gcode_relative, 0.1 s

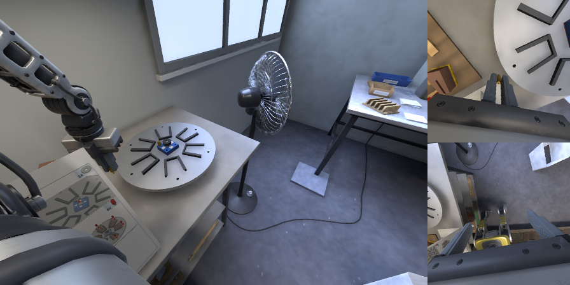R 375 -149 1286, 0 0 -100, 0 -100 0, 110. L 242 452 996, -1 0 -100, 58 -82 -1, 10. Base. Head 28 41. Camera 115 40 1352, 67 36 -65, 47 -88 0

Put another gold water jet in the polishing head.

T2 G91 G1 X28.2 Y-11.2 Z1.6 A-0.2 B0.0 C-0.2 S0.0
